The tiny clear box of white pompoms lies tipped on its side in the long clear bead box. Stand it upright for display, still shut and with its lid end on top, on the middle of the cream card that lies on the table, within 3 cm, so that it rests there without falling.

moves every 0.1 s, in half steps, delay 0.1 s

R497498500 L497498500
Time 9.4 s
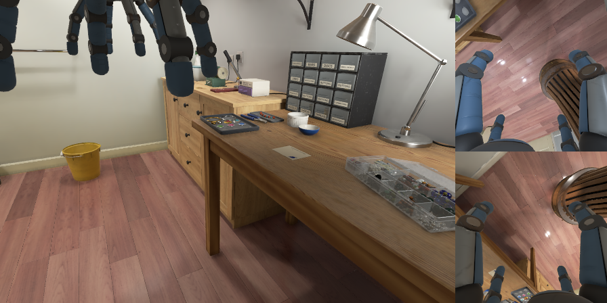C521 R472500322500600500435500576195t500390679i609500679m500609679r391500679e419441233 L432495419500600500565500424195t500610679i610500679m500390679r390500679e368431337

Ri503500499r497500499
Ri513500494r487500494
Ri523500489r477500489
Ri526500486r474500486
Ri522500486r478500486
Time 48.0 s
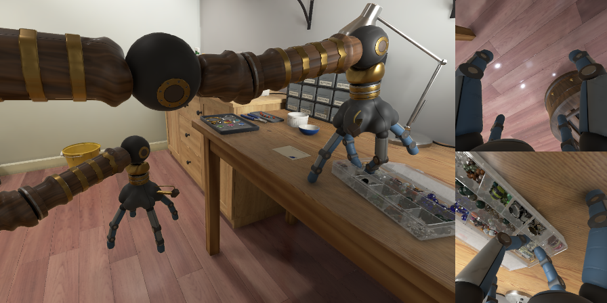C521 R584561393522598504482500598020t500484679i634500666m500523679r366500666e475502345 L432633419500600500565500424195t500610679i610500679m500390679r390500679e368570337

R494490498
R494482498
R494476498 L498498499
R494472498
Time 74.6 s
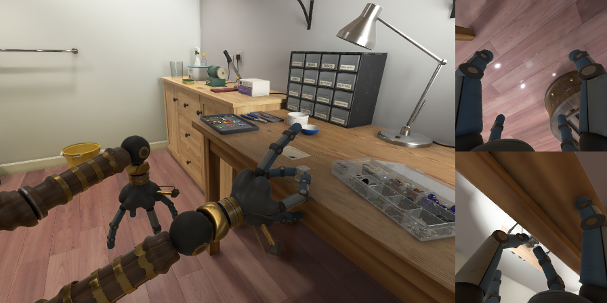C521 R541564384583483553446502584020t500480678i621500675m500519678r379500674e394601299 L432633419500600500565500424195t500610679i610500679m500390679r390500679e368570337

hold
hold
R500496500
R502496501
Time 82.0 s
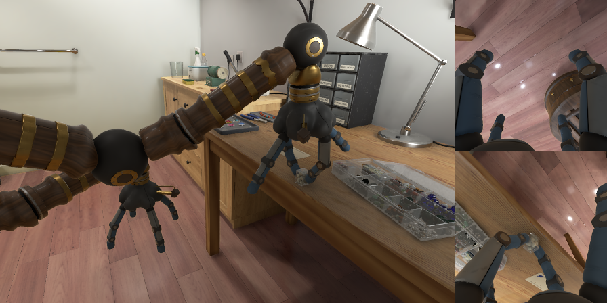C521 R545562386514599508450500587020t500481680i646500657m500520681r354500658e446543360 L432633419500600500565500424195t500610679i610500679m500390679r390500679e368570337

Ri496500504r504500503
hold
Ri498500502m500497498r502500501
Ri500499500
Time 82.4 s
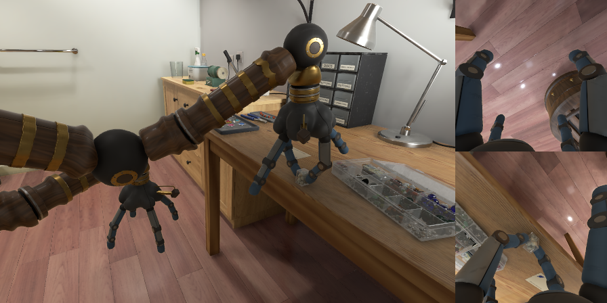C521 R545562386513599508450500587020t500479679i642500661m500519679r359500662e446543360 L432633419500600500565500424195t500610679i610500679m500390679r390500679e368570337

R499494502
R499492502
R499486502e504486508
R500480503e504480511
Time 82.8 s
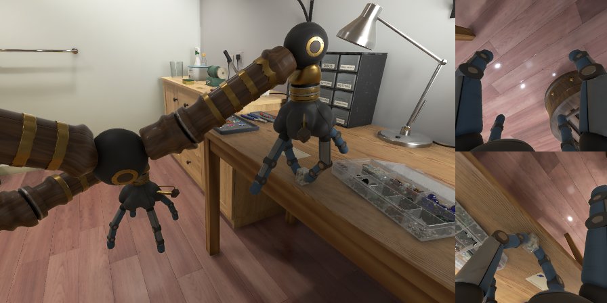C521 R545562386513599508450500587020t500479679i641500662m500519679r361500663e447542360 L432633419500600500565500424195t500610679i610500679m500390679r390500679e368570337

R501474511e507474511
R502474523
R501480540
R500484557
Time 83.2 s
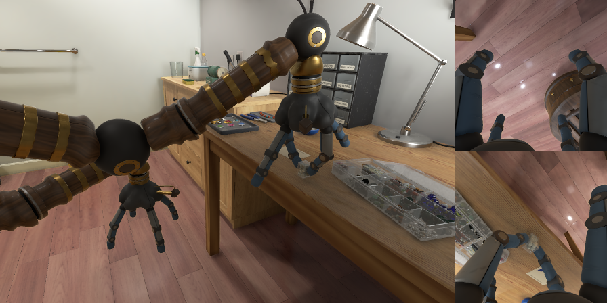C521 R546558389513599508450500587020t500479679i641499662m500519679r361500663e447538362 L432633419500600500565500424195t500610679i610500679m500390679r390500679e368570337

R499488567
R500488572
R500490572
R499492570
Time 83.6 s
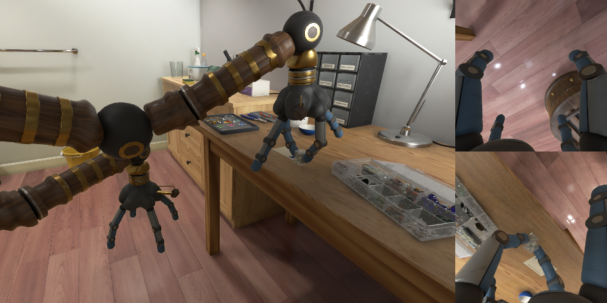C521 R547555403513599507450500587020t500479679i642499662m500519679r361500663e448530366 L432633419500600500565500424195t500610679i610500679m500390679r390500679e368570337

R501496568
R501500568
R502504567
R502504564
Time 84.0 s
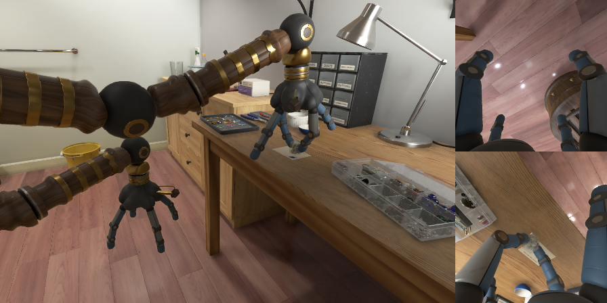C521 R547555418513599507450500587020t500479679i642499662m500519679r361500663e450520369 L432633419500600500565500424195t500610679i610500679m500390679r390500679e368570337

R501506558
R502508551
R501510540
R501510527
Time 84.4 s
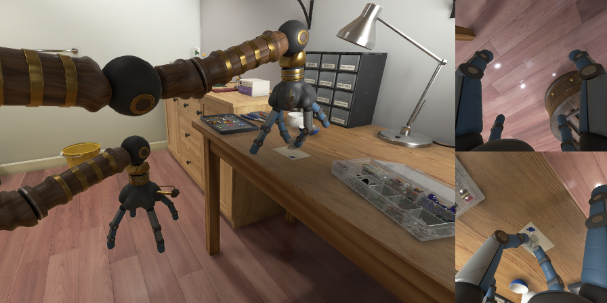C521 R548557431513599507450500587020t500479679i642499662m500519679r361500663e454509369 L432633419500600500565500424195t500610679i610500679m500390679r390500679e368570337

R500510516
R496506507
R495502503
R496500502m500498499
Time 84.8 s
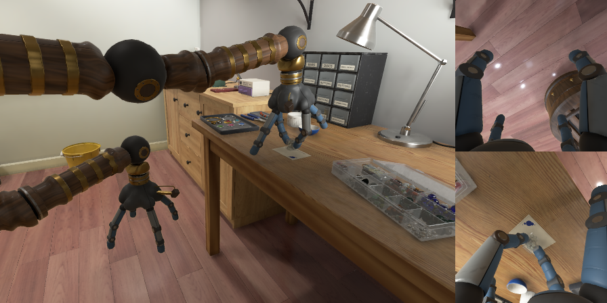C521 R549560435513599507450500587020t500479679i642499662m500519679r361500663e456504368 L432633419500600500565500424195t500610679i610500679m500390679r390500679e368570337

hold
hold
hold
hold
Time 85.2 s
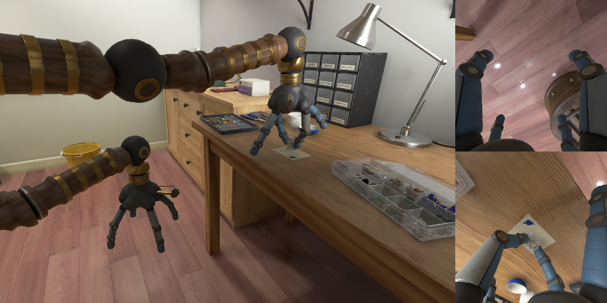C521 R549560436513599508450500587021t500479679i642499662m500520679r361500663e456504368 L432633419500600500565500424195t500610679i610500679m500390679r390500679e368570337

hold
R494496495
hold
hold
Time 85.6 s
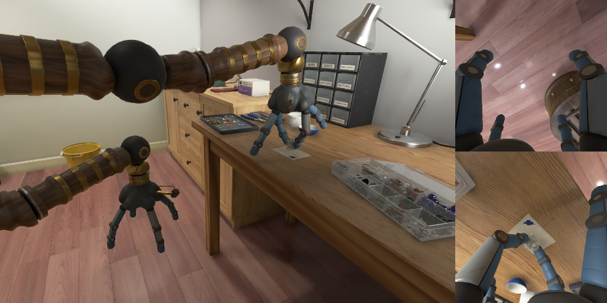C521 R549560435513599508450500587021t500479679i642499662m500520679r361500663e456505368 L432633419500600500565500424195t500610679i610500679m500390679r390500679e368570337

R494498498
hold
hold
R496500499
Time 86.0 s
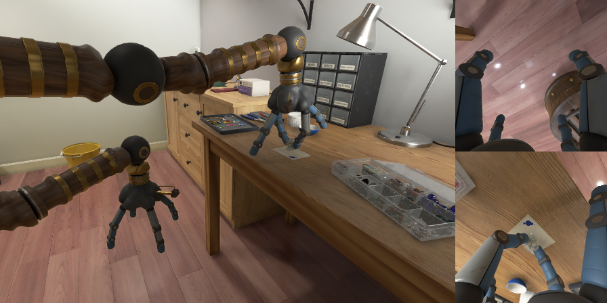C521 R548560435513599508450500587021t500479679i642499662m500520679r361500663e455505368 L432633419500600500565500424195t500610679i610500679m500390679r390500679e368570337

R496502499
R497506497
R495508496
R494506498
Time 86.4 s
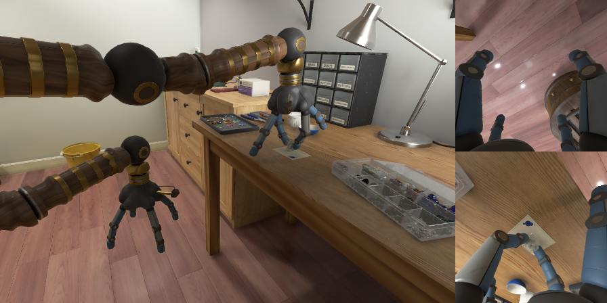C521 R548561435513599508450500587021t500479679i642499662m500520679r361500663e456505368 L432633419500600500565500424195t500610679i610500679m500390679r390500679e368570337

R496504499
hold
hold
hold
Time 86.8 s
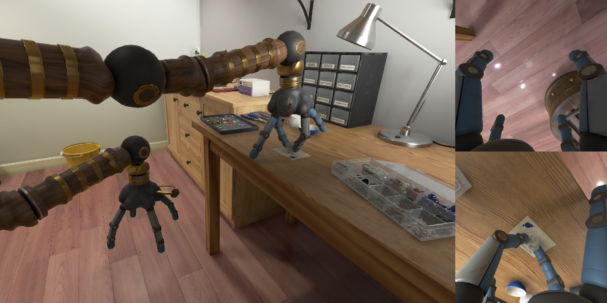C521 R548562435513599508450500587021t500480679i642499662m500520679r361500663e455506368 L432633419500600500565500424195t500610679i610500679m500390679r390500679e368570337

Rt500501499m500499499
Rt500501500m500499500
Rt500499500m500501500
Rt500498500m500502500
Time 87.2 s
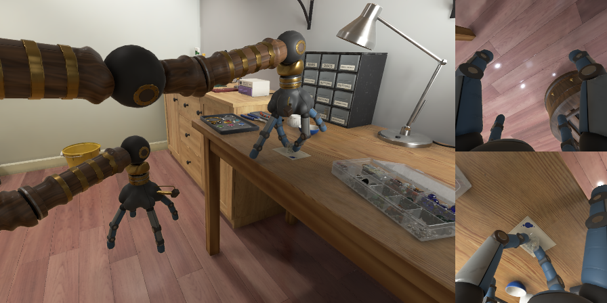C521 R548562435513599508450500587021t500479679i642499662m500520679r361500663e455506368 L432633419500600500565500424195t500610679i610500679m500390679r390500679e368570337

Rt500497500m500502500
Rt500497500m500503500
Rt500493500i502500498m500508500r497500498
Rt500493500i503500497m500509500r495500496
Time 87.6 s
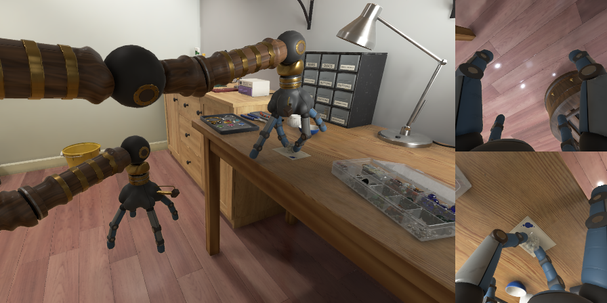C521 R548562435513599508450500587026t500476679i642499662m500522679r361500663e455506368 L432633419500600500565500424195t500610679i610500679m500390679r390500679e368570337

Ri503500497m500507500r495500496
Ri503500497r496500497
Rr497500498
hold
